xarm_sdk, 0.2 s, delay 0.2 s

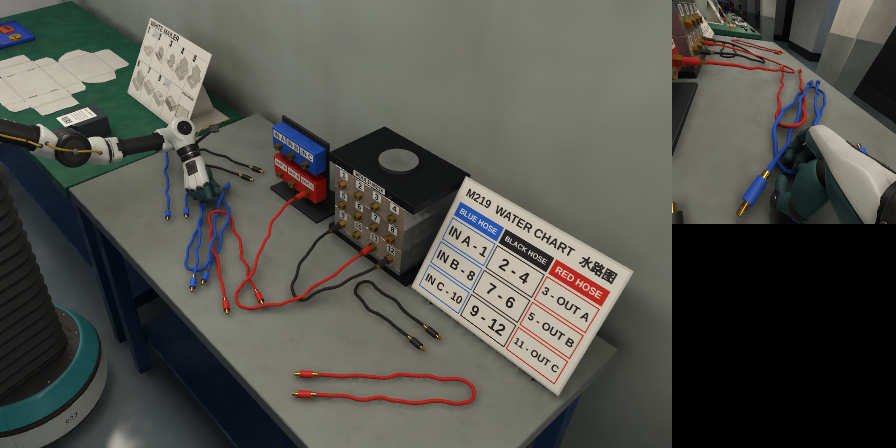R 521 -569 851, 27 -34 -90, -78 -63 0, 10, tips 17 29 107, 18 65 108, 7 43 74, -10 40 66, -22 39 59. Base. Camera -511 -1741 2010, 63 45 -64, 59 -81 1
arm.set_servo_cartesian([520.9, -569.2, 851.4, 179.7, -26.0, -50.7])
arm.set_gripper_position(87)
arm.move_thumb(17.4, 29.1, 106.6)
arm.move_index(17.6, 64.6, 107.6)
arm.move_middle(6.6, 43.4, 73.7)
arm.move_ring(-10.4, 40.4, 65.7)
arm.move_little(-21.6, 39.3, 59.4)
base.move(0.0, 0.0, 0.0)

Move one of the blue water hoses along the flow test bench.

arm.set_servo_cartesian([520.1, -569.1, 845.1, 179.8, -26.2, -50.7])
arm.set_gripper_position(93)
arm.move_thumb(17.4, 28.6, 106.7)
arm.move_index(17.1, 64.8, 107.6)
arm.move_middle(6.6, 43.4, 73.2)
arm.move_ring(-10.5, 40.4, 65.8)
arm.move_little(-21.2, 38.5, 58.8)
base.move(-0.1, -0.1, 0.0)
